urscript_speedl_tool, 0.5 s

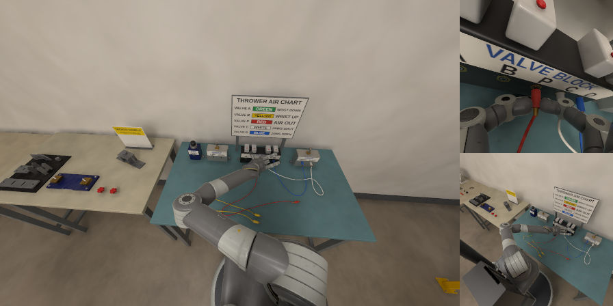R 218 870 674, 38 59 71, 88 -48 -7, 7, tips 0 -17 157, 30 124 158, 0 13 159, -30 125 156. Base. Head 6 49. Camera 916, 0 75 66, 100 0 0

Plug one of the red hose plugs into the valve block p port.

speedl(in_tool([0.015, 0.002, 0.014, 0.00, 0.00, 0.00]), a=5)
rq_move(255)
set_thumb([0.000, 0.000, 0.000])
set_index([0.000, 0.000, 0.000])
set_middle([0.000, 0.000, 0.000])
set_ring([0.000, 0.000, 0.000])
set_base([-0.001, 0.000, 0.001])
set_head([0.00, 0.00])
